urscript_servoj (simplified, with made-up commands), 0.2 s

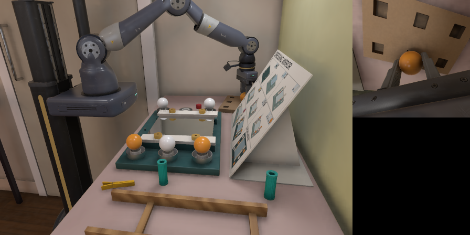R joints -16 70 46 0 64 -4, 661 169 45, 1 0 -100, -33 94 -1, 42. Torso joints 535. Base. Camera 560 -893 375, -19 91 -37, 98 18 -5
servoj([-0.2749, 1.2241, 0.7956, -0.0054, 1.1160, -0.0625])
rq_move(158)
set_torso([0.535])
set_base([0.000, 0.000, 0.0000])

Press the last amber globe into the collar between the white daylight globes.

servoj([-0.2755, 1.2205, 0.7965, -0.0061, 1.1200, -0.0616])
rq_move(180)
set_base([0.000, 0.000, 0.0001])
